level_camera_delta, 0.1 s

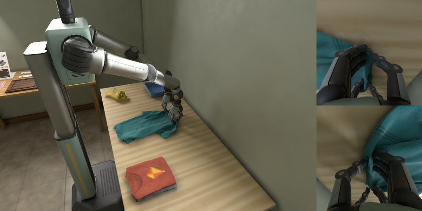R 133 868 1062, 0 100 6, -94 2 -34, 14, tips 0 -16 145, 23 15 146, 0 15 147, -23 15 147. L 87 868 1192, 4 100 -4, 94 -3 34, 10, tips 0 14 145, 23 -13 147, 0 -13 147, -23 -13 146. Base. Camera 897, 0 57 82, 100 0 0

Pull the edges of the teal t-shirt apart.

R499494501501500500506t500496500i500504500m500503500r500504500 L500494501500500500505t500504500i500496500m500496500r500496500 B500500500
